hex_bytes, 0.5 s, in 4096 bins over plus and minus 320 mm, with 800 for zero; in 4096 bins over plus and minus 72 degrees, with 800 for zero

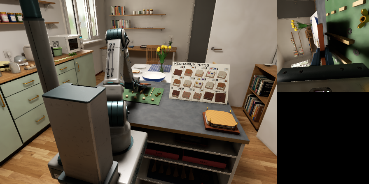R 0 469 1185, 27 35 90, -10 94 -33, 11. Base. Camera 560, 0 42 91, 100 1 0

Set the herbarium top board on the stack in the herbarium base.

9D66A26158048DB82EFFF800800800
